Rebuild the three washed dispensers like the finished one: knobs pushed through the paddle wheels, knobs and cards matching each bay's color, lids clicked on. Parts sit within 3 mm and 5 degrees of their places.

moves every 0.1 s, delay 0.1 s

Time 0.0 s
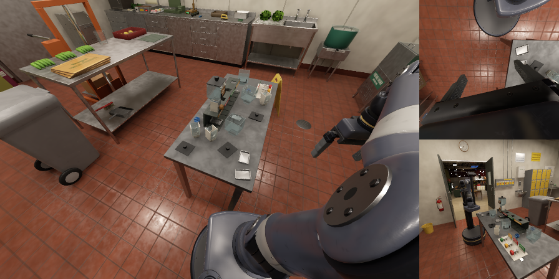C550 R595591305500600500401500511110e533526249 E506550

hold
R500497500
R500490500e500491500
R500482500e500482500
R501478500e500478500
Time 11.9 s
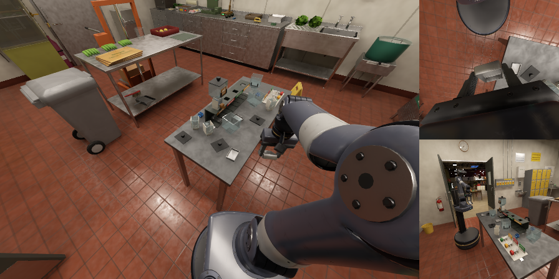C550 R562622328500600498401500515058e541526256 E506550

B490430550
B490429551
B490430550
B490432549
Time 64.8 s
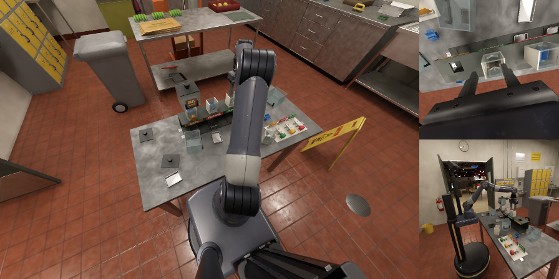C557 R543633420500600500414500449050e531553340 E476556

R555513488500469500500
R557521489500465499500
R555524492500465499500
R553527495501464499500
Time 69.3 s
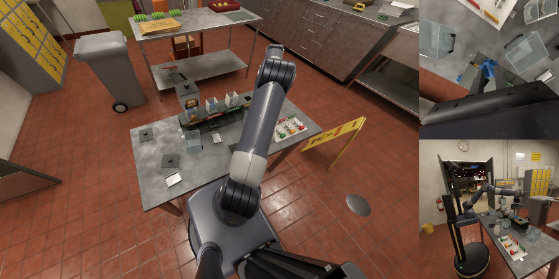C557 R577636418506600498464500407024e546559342 E476556

R444473502498533498500
R444475503498531499500
R447480502498528499500
R453487502498523499500
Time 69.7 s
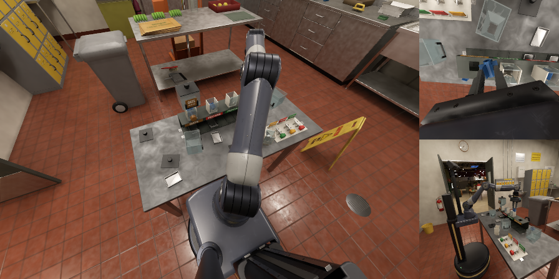C557 R554624420507599492424500435024e535557343 E476556

R466499501499517500500
R478510500500512500500
R490514499500507501500
R496513499
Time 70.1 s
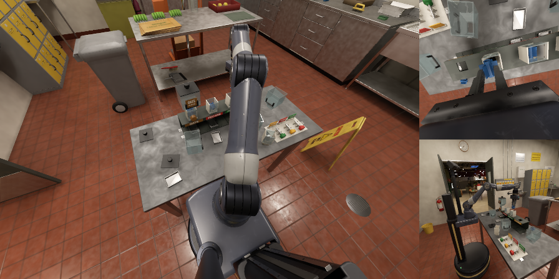C557 R538624422505599488409500459024e528558345 E476556

R501508499
hold
hold
R500499499
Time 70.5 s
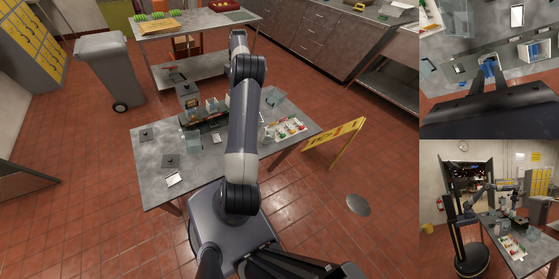C557 R537627422504599488409499459024e528559345 E476556

hold
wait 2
R500507499500500499500
R500514500499499499500
R499515500
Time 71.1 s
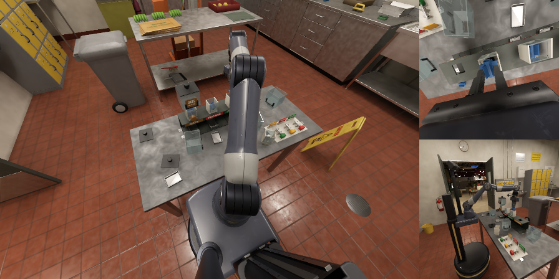C557 R537629422505599487409500459024e528559345 E476556

R500510500
R500505500
R499503502501500500500
R499503501504500502500
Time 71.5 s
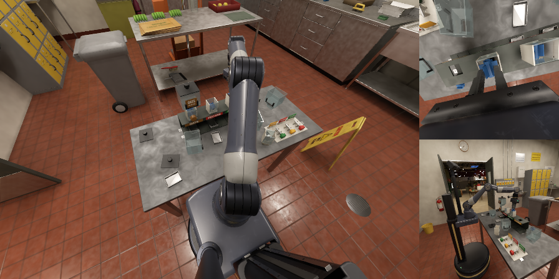C557 R537633422506599487409500458024e527561347 E476556

R500504499507500503500
R502504496509500504500
R502505496508500504500
R501503497505500502500
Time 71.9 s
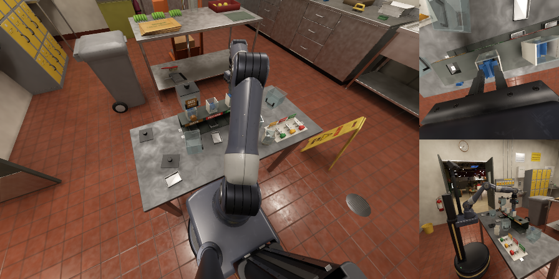C557 R537636422501600497409500458024e528556343 E476556

hold
hold
hold
R500507498
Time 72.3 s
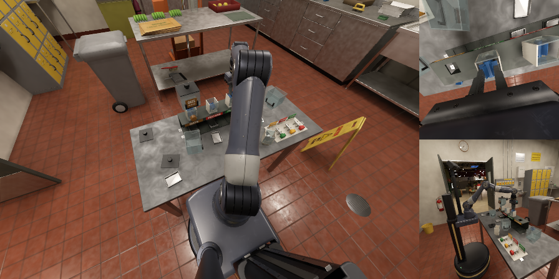C557 R537636422500600500409500458024e529554341 E476556

R500514497501501501500
R500518498
R500517499
R500514499
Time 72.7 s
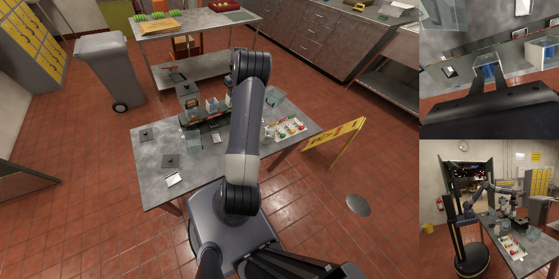C557 R537642421499600501409500459024e529555342 E476556

R500510499500500499510
R501504499500500499504
R500499499500500500500
R500490499
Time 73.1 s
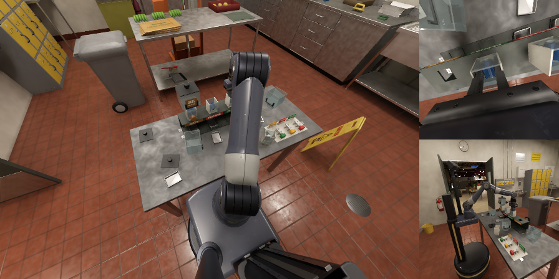C557 R537646421500600500409500459028e529556343 E476556

R500480499
R502471498501500500500
R506469496501500501526
R520479488503500502500
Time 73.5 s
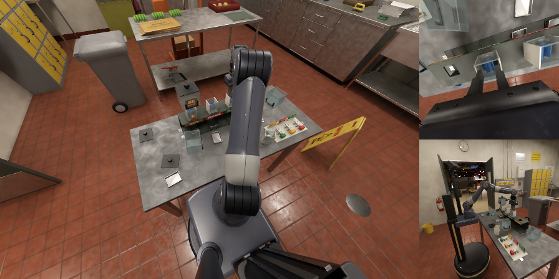C557 R538637421500600501409500459028e529554341 E476556

R535494480505500502500
R547506473507500503500
R552513471508500504500
R554517470509500504500
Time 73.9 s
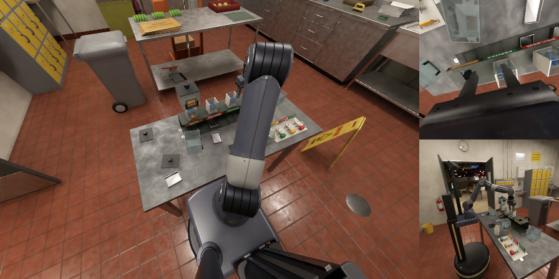C557 R553636412496599509409500459054e535546332 E476556

R553518471510500504500
R553518471510500504500
R554519470510500504500
R553519471510500504500
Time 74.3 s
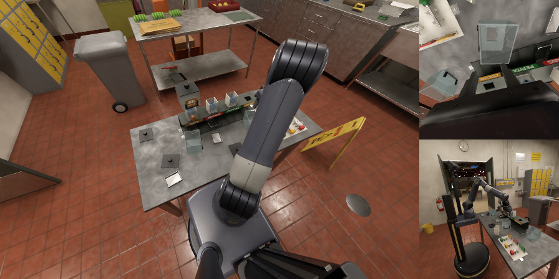C557 R576644399489596524409500459054e547542323 E476556

R551519471510500504500
R552521471510500504500
R552522471509500504500
R550525472508500504500
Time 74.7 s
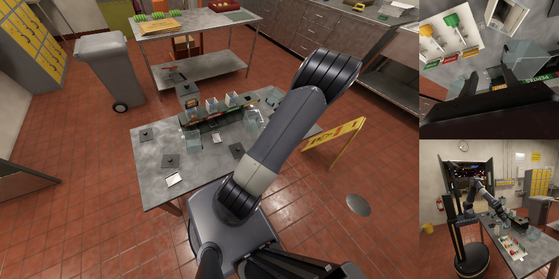C557 R598653386483591538408500460054e561545317 E476556

R546528475508499503500
R536531480506500502500
R523530487504500501500
R510525494
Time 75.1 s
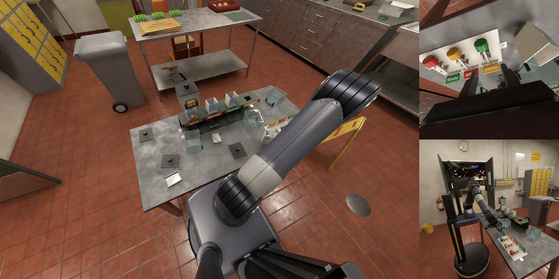C557 R615665376479586547409500460054e577554314 E476556

R503517498501500500500
R499509500
hold
hold
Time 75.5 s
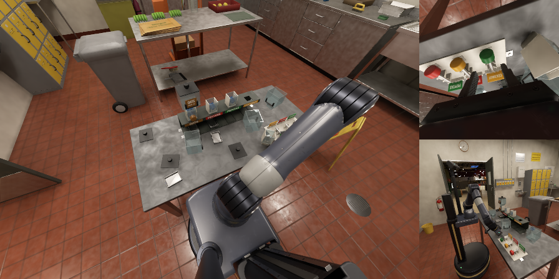C557 R617672375479585549409500459054e582560315 E476556

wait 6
R498500500
hold
hold
hold
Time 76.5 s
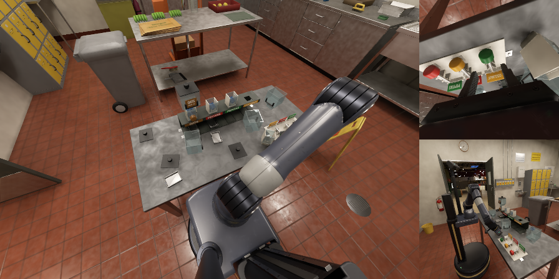C557 R617672376479585549409500459054e582560315 E476556

R499506500
R499514500
R499522500
R499524500500500500491
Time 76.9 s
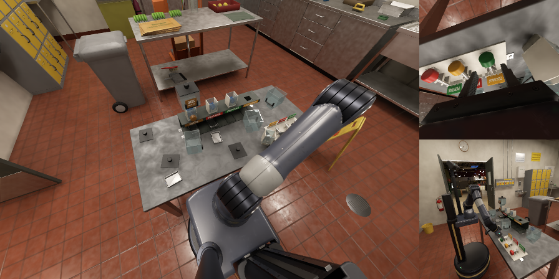C557 R617678376479585549409501459054e584563317 E476556

R499521500
R499514500
R499507499
hold
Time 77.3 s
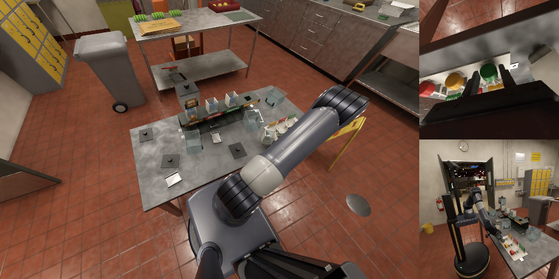C557 R616684376479585549409500459045e586567318 E476556

hold
R499499500500500500487
hold
hold
R500499499
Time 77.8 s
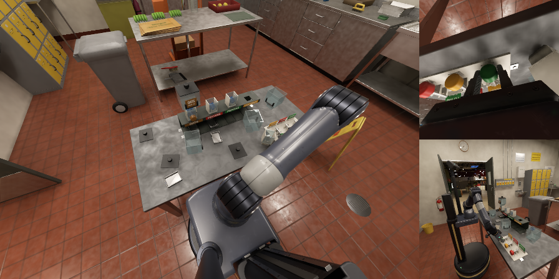C557 R616684376479585549409500459035e586568318 E476556

hold
hold
hold
R499489500
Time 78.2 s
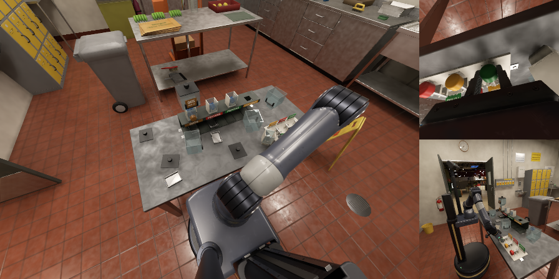C557 R617684376479585549409500459035e586568318 E476556

R498478500
R490465503
R480457506499499499500
R468453510497499499500
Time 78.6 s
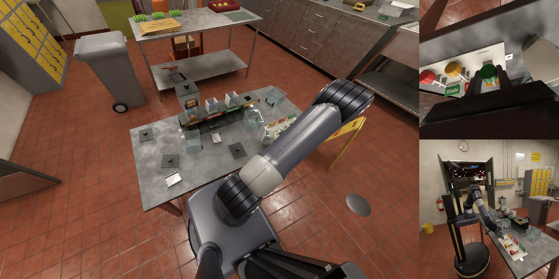C557 R614674377479585548409501459035e582562317 E476556

R458456511496500499500
R452459511496500498500
R449462510496500498500
R446465509495499498500
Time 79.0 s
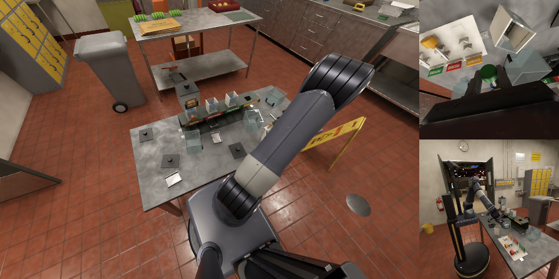C557 R594653382482589543409501459035e561543314 E476556

R443468508494499498500
R442475508494500498500
R440482508495500499500
R439494510495499499500
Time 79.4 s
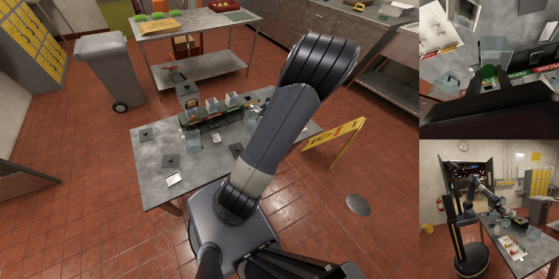C557 R572643386484592536409501459035e548536311 E476556

R443507514495499498500
R455514519496500499500
R469515523498500500500
R483512521
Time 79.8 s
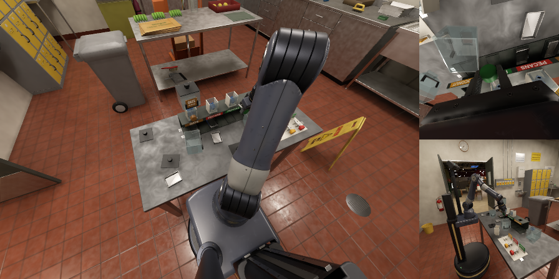C557 R550646393486595529409500458035e538535315 E476556

R491506515500500500500
R497501508
R499500502
hold
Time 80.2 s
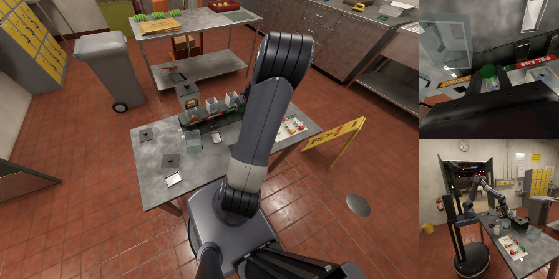C557 R547649399486595529409500458035e536538321 E476556

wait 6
R501499499
hold
R501500499
hold
hold
